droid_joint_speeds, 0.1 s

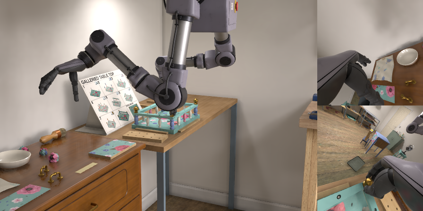R joints -15 35 103 68 -100 -111, 241 -366 110, 0 0 -100, -50 87 0, 18, tips 14 30 124, 22 63 126, 5 63 125, -11 40 61, -27 38 56. L joints 0 8 130 155 87 -164, 466 288 316, 12 34 -93, -88 -40 -26, 96, tips 15 12 123, 26 -105 124, 5 -106 125, -16 -106 122, -40 -102 103. Torso joints 667. Base. Camera -279 1528 604, 29 -93 -23, -96 -29 -1

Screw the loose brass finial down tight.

[-0.72, 0.54, 0.31, 0.52, 1.79, 1.47, 0.97, 0.000, 0.000, 0.000, 0.000, 0.000, 0.000, 0.000, 0.000, 0.000, 0.000, 0.000, 0.000, 0.000, 0.000, 0.000, 0.01, 0.01, 0.00, 0.01, 0.01, 0.00, 0.00, 0.000, 0.000, 0.000, 0.000, 0.000, 0.000, 0.000, 0.000, 0.000, 0.000, 0.000, 0.000, 0.000, 0.000, 0.000, -0.001, 0.000, 0.000, 0.00]
